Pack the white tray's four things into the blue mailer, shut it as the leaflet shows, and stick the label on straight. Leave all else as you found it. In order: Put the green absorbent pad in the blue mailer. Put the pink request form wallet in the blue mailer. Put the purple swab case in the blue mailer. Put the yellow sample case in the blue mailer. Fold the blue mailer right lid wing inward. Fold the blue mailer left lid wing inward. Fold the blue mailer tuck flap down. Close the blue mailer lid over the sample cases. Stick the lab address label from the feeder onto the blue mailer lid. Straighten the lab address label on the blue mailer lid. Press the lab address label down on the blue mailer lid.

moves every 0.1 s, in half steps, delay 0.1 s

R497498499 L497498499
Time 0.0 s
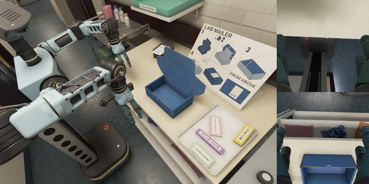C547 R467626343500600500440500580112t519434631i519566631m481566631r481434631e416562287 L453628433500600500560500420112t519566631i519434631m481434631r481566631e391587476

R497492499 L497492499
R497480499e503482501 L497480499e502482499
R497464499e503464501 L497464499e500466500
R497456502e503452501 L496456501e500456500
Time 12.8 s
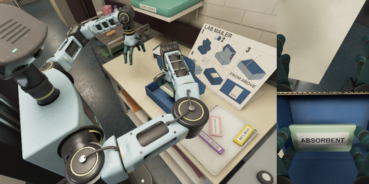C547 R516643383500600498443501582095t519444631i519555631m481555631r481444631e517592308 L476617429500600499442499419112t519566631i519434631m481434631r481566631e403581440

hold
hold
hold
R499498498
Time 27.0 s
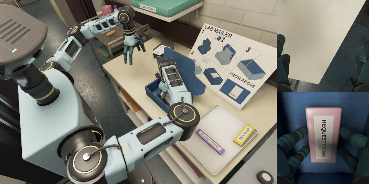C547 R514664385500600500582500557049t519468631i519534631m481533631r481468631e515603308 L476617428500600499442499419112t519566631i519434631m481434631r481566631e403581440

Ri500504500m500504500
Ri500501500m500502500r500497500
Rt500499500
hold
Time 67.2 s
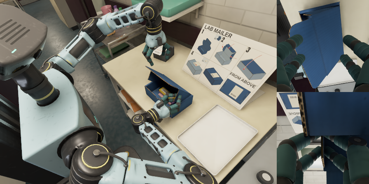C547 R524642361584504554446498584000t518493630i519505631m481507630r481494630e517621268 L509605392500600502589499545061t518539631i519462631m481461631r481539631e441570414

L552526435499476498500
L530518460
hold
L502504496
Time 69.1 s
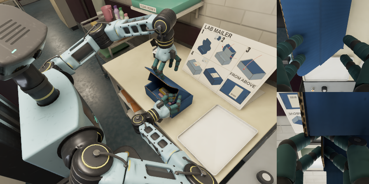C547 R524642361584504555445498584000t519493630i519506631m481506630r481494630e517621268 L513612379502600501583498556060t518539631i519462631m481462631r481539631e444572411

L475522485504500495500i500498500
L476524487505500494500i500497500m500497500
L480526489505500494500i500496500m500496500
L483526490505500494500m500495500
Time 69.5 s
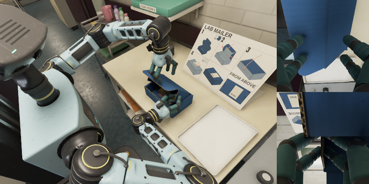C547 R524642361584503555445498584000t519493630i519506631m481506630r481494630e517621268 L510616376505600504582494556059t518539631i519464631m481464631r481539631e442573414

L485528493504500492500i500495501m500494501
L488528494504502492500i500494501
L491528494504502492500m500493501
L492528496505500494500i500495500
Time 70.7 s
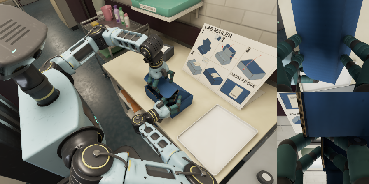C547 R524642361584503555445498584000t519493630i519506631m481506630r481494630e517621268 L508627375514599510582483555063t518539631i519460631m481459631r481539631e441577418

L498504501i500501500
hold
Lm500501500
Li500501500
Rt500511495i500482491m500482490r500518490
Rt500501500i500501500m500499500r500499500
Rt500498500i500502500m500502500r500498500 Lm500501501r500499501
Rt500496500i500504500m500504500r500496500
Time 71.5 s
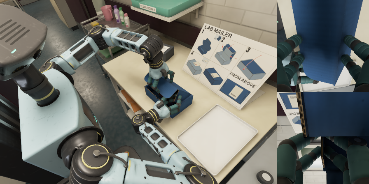C547 R524642361584503555445498584000t519492631i519507631m481508631r481493631e517621268 L508627375514599510582483555063t518539631i519461631m481460631r481540631e441577418

Rt500490500i500512500m500510500r500489500 Li500502501m500502501
Rt500484500i500516500m500516500r500483500
Rt500488500i500513500m500513500r500487500
Rt500494500m500507500r500493500 Li500502500r500498500
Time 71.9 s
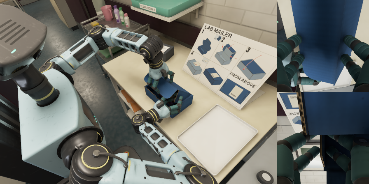C547 R524642361584504555446498584023t519479631i519518631m481519631r481481631e517621268 L508627375514599510582483555063t518539631i519460632m481460631r481540632e441577418

Lm500503500
Lt501499500i500503500
R489500495
R474500484
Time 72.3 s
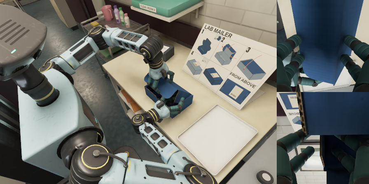C547 R524642361584504555446498584031t519477631i519523631m481523631r481477631e517621268 L508627375514599510582483555063t519539631i519460631m481460631r481539632e441577418

R459500472 Li500503499m500504499r500498499
R453500467 Lt500499500
R464498459502502499500
R489498449502506499500 Lt499499500
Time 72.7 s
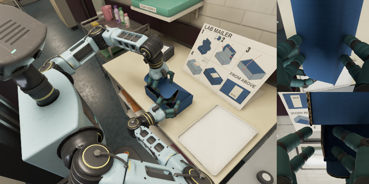C547 R517642355584504555446498584031t519477631i519523631m481523631r481477631e516623266 L508627375514599510582483555062t519539631i519461631m481461631r481539631e441577418

R517496437499512498500e501484456
R543494424499518498500e502472443
R568490433496518508500e505454433
R594486460493510525500e506436428 Lr500499500
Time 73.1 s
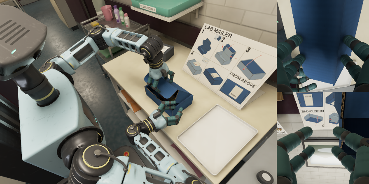C547 R523641344588505548452498588031t519477631i519523631m481523631r481477631e516619257 L508627375514599510582483555061t518539631i519461631m481461631r481539631e441577418

R610484497488502542500e510422437 Li500502501m500502501
R616482531481492557500e513418455
R609482556473486567500e518420488
R597484574463484574500
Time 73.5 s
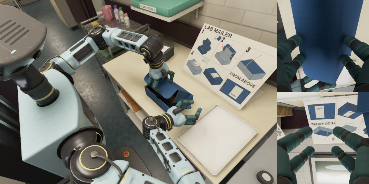C547 R543640346582534547452494588031t519477631i519523631m481523631r481477631e518606249 L508627375514599510582483555061t518539631i519461631m481461631r481539631e441577418

R581484583456486577500
R566486588448486577500 Lt500500499
R547490594445486575500 Lm500501500
R534498598443486573500 Lr500499501
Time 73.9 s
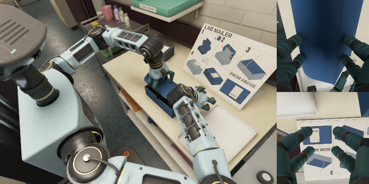C547 R556640360554577535449497586031t519477631i519523631m481523631r481477631e524597264 L508627375514599510582483555061t518539630i519461631m481462631r481539631e441577418

R508512606447488571500 Lt500500501
R480526611455490565500
R456536606464494557500
R448538590472498544500
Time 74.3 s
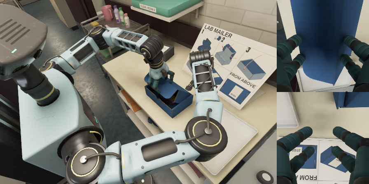C547 R554645380513599510444499583031t519477631i519523631m481523631r481477631e521594298 L508627375514599510582483555062t518539631i519461631m481461631r481539632e441577418

R455532562480500528500
R471520532490500514500
L499500498502500499500i500502499m500501499
Lr500499499
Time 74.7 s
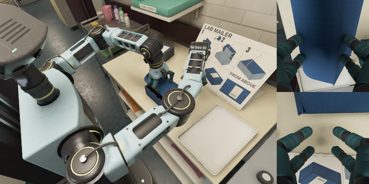C547 R549648386503600504444499583031t519477631i519523631m481523631r481477631e512594315 L508627375514599510581483555062t518539631i519461631m481461631r481539632e441577418

hold
R499500498
Li500501500
hold
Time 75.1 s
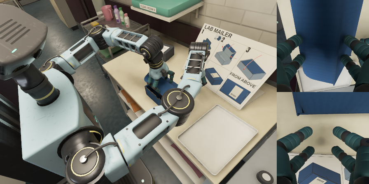C547 R550648386503600504444499583031t519477631i519523631m481523631r481477631e512594315 L508627375514598510581483555062t518539631i519461631m481461630r481539631e441577418

R496502498t500494500i500506500m500507500r500493500
R491518494498500501500t500482500i500518500m500519500r500481500 Lm500500501
R484534491497498502500t500471500i500529500m500530500r500470500
R479538488495498503500t500471500i500530500m500530500r500470500 L497506499i500501501
R478530486493498505500 L497512499r500500501
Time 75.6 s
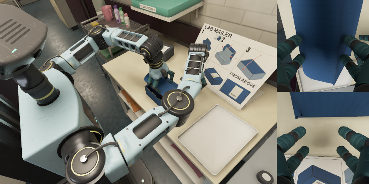C547 R548652385503600503443499582070t519456632i519542632m481542632r481458632e512596315 L508627375514598510581483555062t518539631i519461631m481461631r481539631e441577418

R482518488 L498518501502498496500
R490508492 L501522502504498495500
L503524505505498494500
L506526505504500495500i500503500m500502500
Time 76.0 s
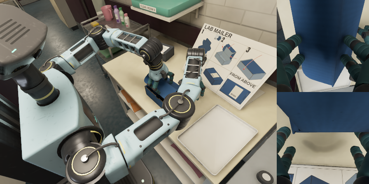C547 R546655384501600500443500582099t519442631i519557631m481557631r481443631e513597314 L508630376516598511581481556063t518539631i519460631m481460631r481539632e441578418

Ri500502500 L507526507r500499499
Ri500502499 L508528509t500497500i500505500m500505500r500496500
L511528509498500501500t500494499i500510499m500510499r500491499
L511526509498500504500
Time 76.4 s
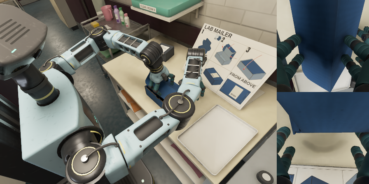C547 R546655384501600500443500582100t519442631i519558631m481558631r481442631e513597314 L510634377517598512580479555062t518538631i519460631m481460631r481538631e441580418

L512524511496500508500
L511524509494500509500i500506500m500505500r500497500
L507526507497500502500t500501500i500503500m500503500r500500501
L501528502504500495500t500502501i500501500m500501500r500502501
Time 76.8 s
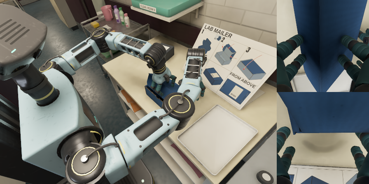C547 R546655383501600500443500582100t519442631i519558631m481558631r481442631e512597314 L512637378514599510581483556056t518535630i519463631m481463631r481534630e442582417

Ri500502500 L496528498510500486500i500501500m500501500r500503501
L493526497513500484500t500502501i500500499m500499500
L492524496512500482500i500501500r500503500
L492522496511500485500t500501500i500500501
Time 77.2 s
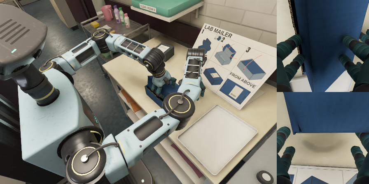C547 R546655384500600500443500582100t519442631i519558631m481558631r481442631e512597314 L511641378521597515580474555060t518537631i519461631m481461631r481537631e441583419

L493516497508500490500t500501500
hold
Lt500501500i500501500
Lm500501500
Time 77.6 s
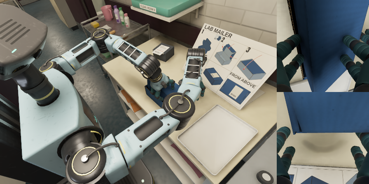C547 R546655384500600500443500582100t519442631i519558631m481558631r481442631e513597314 L511643377527594519578467553063t518538631i519459632m481460631r481539631e440583419

hold
Li500503500r500499500
L497504499497500502500i500501500
L493506497492498510500i500500501m500501500r500499500
L488508494488498518500t500502500i500498500m500498500r500502500
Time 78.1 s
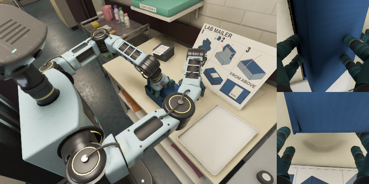C547 R546655384500600500443500582100t519442631i519558631m481558631r481442631e513597314 L510643377526595518578468554064t518539631i519459631m481459631r481539631e440583419

L484510491486500519500t500502500i500498500m500498500r500502500
R496498498500500500500 L483512490486500519500i500499500
L487514492485500520500i500501500m500499500
L491514494484500523500t500498500
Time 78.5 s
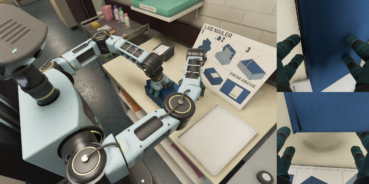C547 R546655384500600500443500582101t519442631i519559631m481558631r481442631e513597314 L508645376516598511581481556070t518543631i519457632m481458631r481543631e441585419

Ri500499500 L496514498483500524500
L499514498484500523500t500497500
L500514500484500523500r500498500
L500514500486500519500r500498500
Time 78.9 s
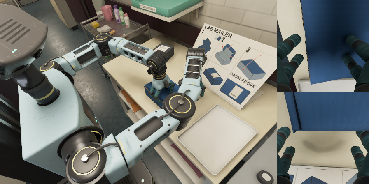C547 R546655384500600500443500582100t519442631i519558631m481558631r481442631e513597314 L508647375503600502582496557068t518542631i519458632m481458631r481542631e443588417

L499510498490500514500t500497501
hold
L496504498
hold
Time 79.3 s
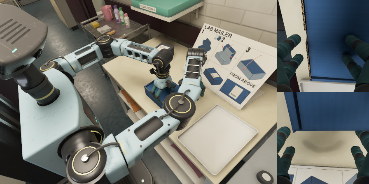C547 R546655384500600500443500582100t519442631i519558631m481558631r481442631e513597314 L508648375496600498582505557068t518543631i519458632m481458631r481541631e444589415

R499500498 Lt500496500r500501500
L497506499497500502500
hold
Lt500496500
R497494499t500505500i500495500m500495500r500505500 L496500498t500493500i500505499m500506500r500493500
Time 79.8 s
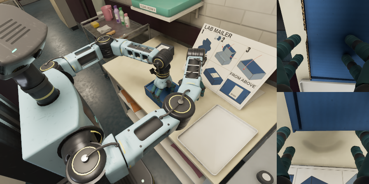C547 R546655384500600500443500582100t519442631i519558631m481558631r481442631e513597314 L508648376496600497582505557067t518542631i519458632m481458631r481541631e444589415

R500472500 L494476502498500501500t500488500i500511499m500512500r500487500
R503446501500498500500i500495500r500505500 L494450512502500499500t500488500i500511499m500512500
R503420498500490500500t500504500i500495500m500495500r500505500 L497440546506498491500t500488500i500512500m500512500r500488500
R503408491500476500500t500504500i500495500m500495500r500505500 L498448582513496484500t500489500i500512500m500512500r500489500
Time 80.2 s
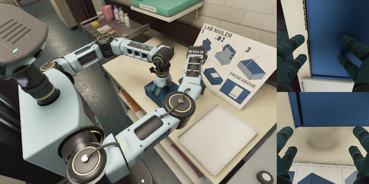C547 R546650384500600500443500582091t519447631i519553631m481553631r481447631e513594315 L508643377496600498582505557047t519531631i519467631m481467631r481531631e443586417

R501414477500454500500t500505500i500495500m500495500r500505500 L502468613519494478500t500495500i500510500m500510500r500495500
R499432467500434500500t500505500i500495500m500495500r500505500 L504482629522494475500t500495500i500505500m500505500r500495500
R495450457500420500500t500505500i500495500m500495500r500505500 L504492633523494474500t500498500i500501500m500501500r500499500
R494464453498414501500t500505500i500495500m500495500r500505500e528480449 L505494635525494473500t500492498i500509498m500509498r500489498e464496532
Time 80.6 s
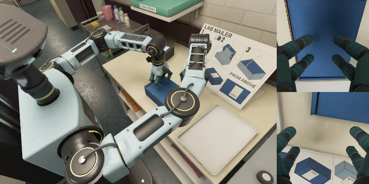C547 R547636381501600501422500563080t519452631i519548631m481548631r481452631e516589309 L509638396509599508580488559029t519523631i519477631m481477631r481523631e433583426

R493470451498414501500t500505500i500495500m500495500r500505500 L505494635525494473500t500499500i500502500m500502500r500498500e446492537
R493472451498414501500t500505500i500495500m500495500r500505500 L505494635525494473500t500495498i500507498m500507498r500493498e442494535
R493472451498414501500t500505500i500495500m500495500r500505500 L505494635525494473500t500503501i500498501m500498501r500503501
R493474451500412500500t500505500i500495500m500495500r500505500 L504496633525494473500
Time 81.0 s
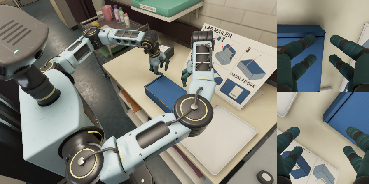C547 R546630373501600501401501516068t519458631i519543631m481543631r481458631e521586300 L511636420524595522574468559020t519518630i519482630m481482630r481518630e424582432

R494474453500412500500t500505500i500495500m500495500r500505500 L503498634527494472500
R495474455500414500500t500505500i500495500m500495500r500505500 L500500634526494470500
R495476457498422501500t500505500i500495500m500495500r500505500 L490508633529494468500
R496478462498432501500t500505500i500495500m500495500r500505500 L480516633529494465500
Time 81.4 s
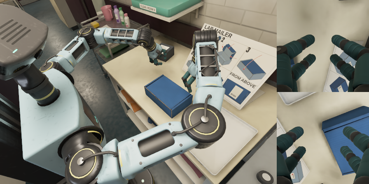C547 R545626365501600501406501465057t519464631i519537631m481537631r481463631e523586291 L512636443538586536565448556025t519521631i519480631m481480631r481521631e414584437

R496486473498456501500t500505500i500495500m500495500r500505500 L468528629533492463500
Rt500505500i500495500m500495500r500505500 L459536623534492462500
Rt500505500i500495500m500495500r500505500 L458536604533492463500e436534513
R499498498500498500500t500505500i500495500m500495500r500505500 L461532585527494469500
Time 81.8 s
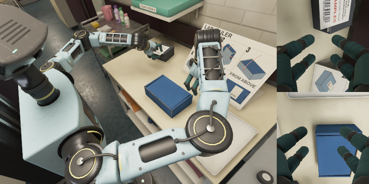C547 R545624361500600501418500443046t519470631i519532631m481532631r481468631e524585289 L507640466552568552549427547026t519521631i519479631m481479631r481521631e402590440

Rt500505500i500495500m500495500r500505500 L475520551517496479500
Rt500505500i500495500m500495500r500505500
R498500497t500506500i500495500m500495500r500505500
Rt500505500i500495500m500495500r500505500 L499500498502500499500
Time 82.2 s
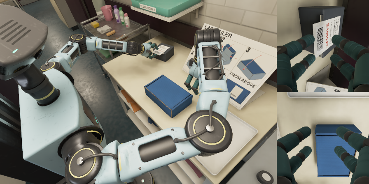C547 R545624361500600500418500443034t519477631i519526631m481526631r481474631e524585289 L504644475558556559539417540025t519521631i519479631m481479631r481521631e398592441

Rt500505500i500495500m500495500r500505500
Rt500505500i500495500m500495500r500505500
Rt500505500i500495500m500495500r500505500
Rt500505500i500495500m500495500r500505500
